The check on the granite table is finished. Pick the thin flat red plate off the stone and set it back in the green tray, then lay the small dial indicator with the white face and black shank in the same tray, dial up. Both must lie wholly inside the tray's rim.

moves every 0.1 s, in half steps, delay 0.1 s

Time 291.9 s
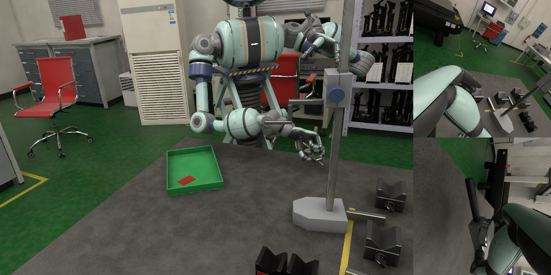C524 R584639490522559422596500527011t519528608i518562609m506545563r490543556e484623561 L594559521447552432417486554096t515512623i521394624m504394625r487393622e660579589

R396494525500524500500e446518551
R394496525499524502500e449516554
R392496524499524502500
R394496525500524500500
R392494524500524500500
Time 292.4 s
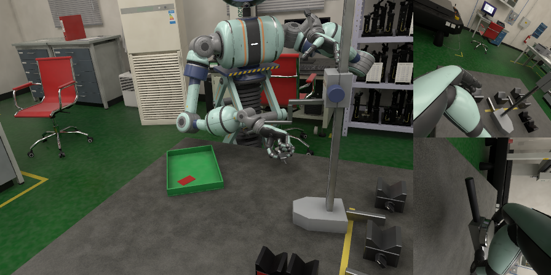C524 R555638496505559419600500506011t519528608i518562609m506545563r490543556e466628577 L594559521447552432417486554096t515512623i521394624m504394625r487393622e660579589

R392496524499524502500
R395496523499524502500t499518488e456496554
R394496525500524500500e459494558
R392496524500524500500
R395496523500524500500
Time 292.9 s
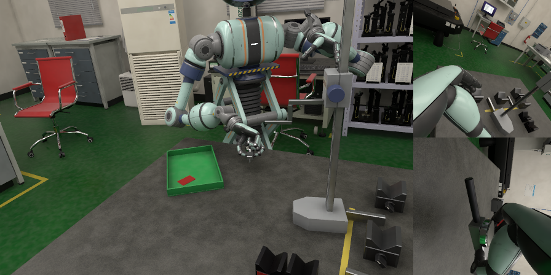C524 R527637501488559420599500485011t518528608i518562609m506545563r490543556e451627594 L594559521447551432417486554096t515512623i521394624m504394625r487393622e660579589

R392496524500526500500
R392496524499526502500
R392496524499524502500
R395496523500524500500e477480549
R393496522500524500500e482480551
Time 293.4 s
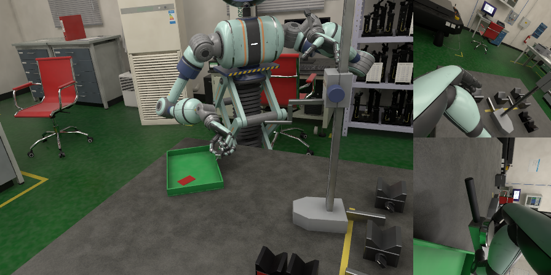C524 R498637507471559425593500464011t518528608i518562609m506545563r490543556e438620612 L594559521447552432417486554096t515512623i521394624m504394625r487393622e660579589

R395500523500524500500
R395508523500524500500
R404526522500524500500t498518488
R418542518499520502500
R447552513499514502500
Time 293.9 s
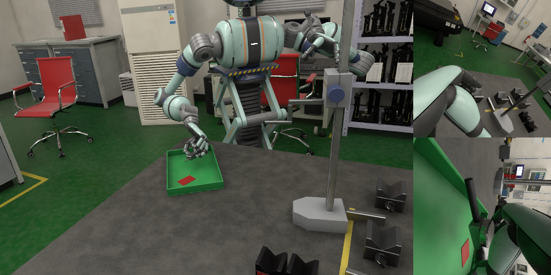C524 R471640512456559432584500446011t518528608i518562609m506545563r490543556e433613629 L594559521447552432417486554096t515512623i521394624m504394625r487393622e660579589

R471552509
R492542506
R497528503
R499514502500502500500
hold
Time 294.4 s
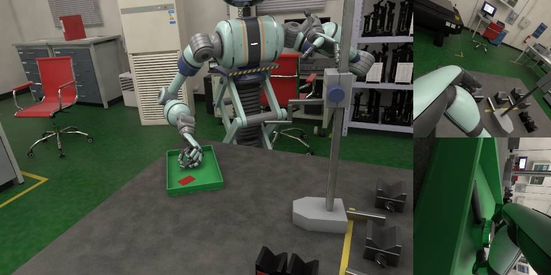C524 R465650513453559434582500442011t516528608i518562609m506545563r490543556e437614635 L594559521448552432417486554096t515512623i521394624m504394625r487393622e660579589

R501502503
hold
Rt500515492i503482488
Rt500505498i501493497
R499498504t500499500i499500500
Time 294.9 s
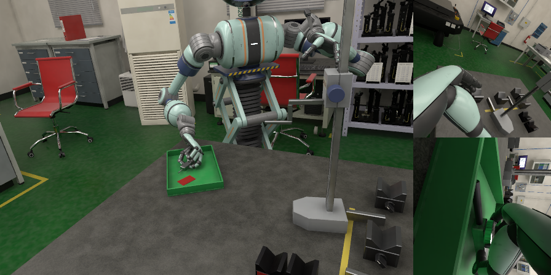C524 R466651513453559434581500442010t516528608i520562610m506546563r490543556e438614635 L594559521448552432417486554096t515512623i521394624m504394625r487393622e660579589

Ri499501500
Rt500498500i499501500
hold
Rt500497499i499503499
R500496500t500493500i499508498m500499503r500499503
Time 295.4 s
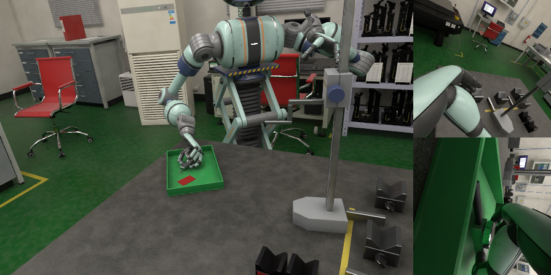C524 R465651513453559434581500442014t516526608i518564610m506545563r490543556e438614635 L594559521447552432417486554096t515512623i521394624m504394625r487393622e660579589

R499492502t500491500i499511498m500498507r500499505
R499482502t499491500i499510499m500498507r500499505
R497470501t498491505i498509502m500499507r500499506
R496450494t499491509i498509507m500500505r500499505
R491434484t500490513i499510512r500499504
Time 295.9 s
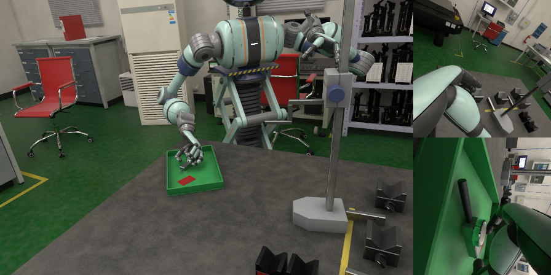C524 R465646513453559434581500442033t515513611i516578609m506543572r490541563e436613635 L594559521447552432417486554096t515512623i521394624m504394625r487393622e660579589

R480434459t501492511i500510514
R470442434t501490507i500510510
R464450422t502494503r500500501
R464452422t500497501i500503501
R467454429
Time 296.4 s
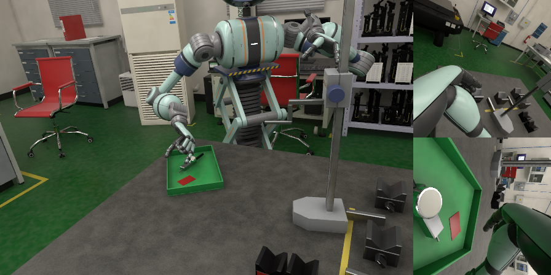C524 R459631498453559434581501442055t516499624i515594625m506543574r490540566e426608620 L594559521448552432417486554096t515512623i521394624m504394625r487393622e660579589

R472460441
R478472459
R486482474
R492490487
hold
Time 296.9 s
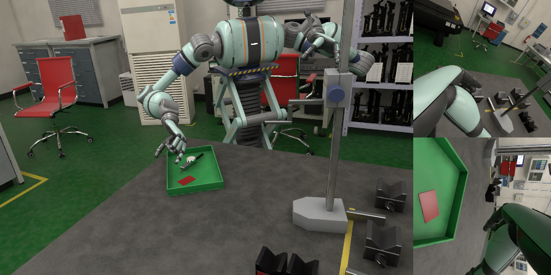C524 R454624486453559434581501442055t515499625i515594625m506543574r490541566e420602605 L594559521448552432417486554096t515512623i521394624m504394625r487393622e660579589

hold
hold
hold
hold
hold
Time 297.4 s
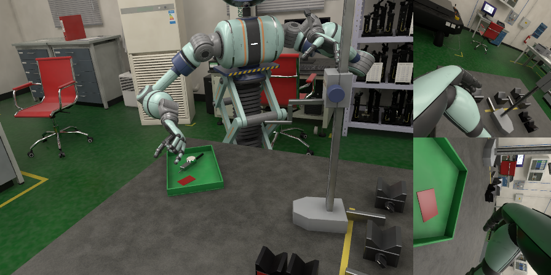C524 R454624485453559434581500442055t515499625i515594625m506543574r490541566e419602604 L594559521448552432417486554096t515512623i521394624m504394625r487393622e660579589

hold
hold
hold
hold
hold
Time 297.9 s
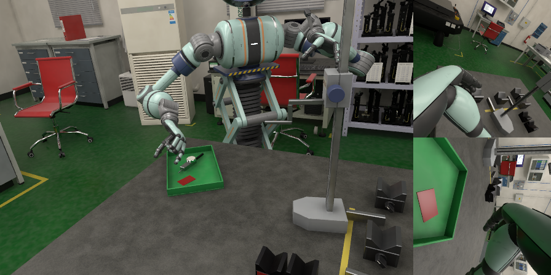C524 R454624485453559434581500442055t515499625i515594625m506543574r490541566e419602604 L594559521447552432417486554096t515512623i521394624m504394625r487393622e660579589

done
